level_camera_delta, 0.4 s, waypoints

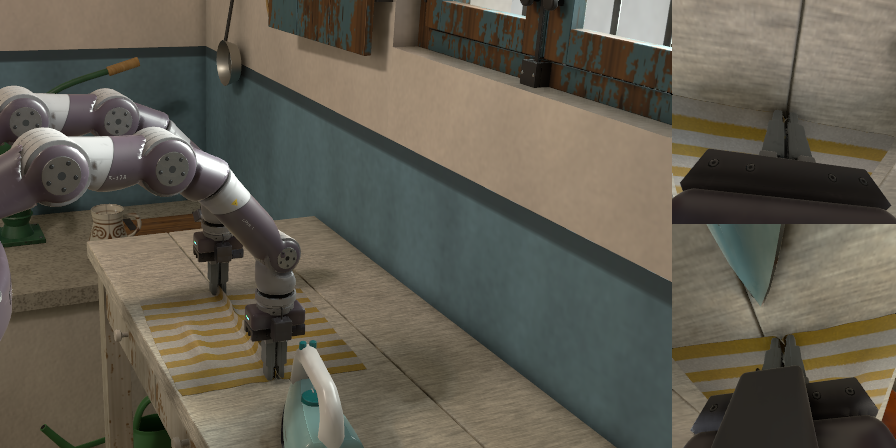R -74 781 1412, 0 100 0, -93 0 -37, 8. L -213 779 1757, -2 100 5, 93 -1 38, 8. Camera 795, 2 34 94, 100 -5 0

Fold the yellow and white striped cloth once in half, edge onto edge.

R500473500500500500497 L500473500500500500497
